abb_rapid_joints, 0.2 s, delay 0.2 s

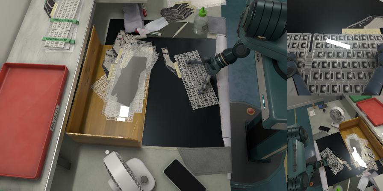R joints 27 75 99 121 -82 -43 33, 331 -115 8, 75 25 -62, 35 -94 5, 106, tips 0 -77 113, 10 76 115, -10 77 114. Torso joints 748. Camera 429 429 933, 11 -43 -90, -99 -10 -7
MoveAbsJ [27.2,74.6,98.8,120.8,-82.3,-43.3,33.0], vmax, fine, tool0;
g_MoveTo 105.9;
Set_thumb [0.0,-77.3,113.5];
Set_index [9.7,76.0,114.9];
Set_middle [-9.7,77.0,114.1];
Set_torso [748.0];

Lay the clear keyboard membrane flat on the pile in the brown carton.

MoveAbsJ [27.1,74.9,99.2,120.3,-82.2,-43.3,32.5], vmax, fine, tool0;
Set_thumb [0.0,-62.4,122.5];
Set_index [9.7,59.1,123.3];
Set_middle [-9.7,60.1,122.9];
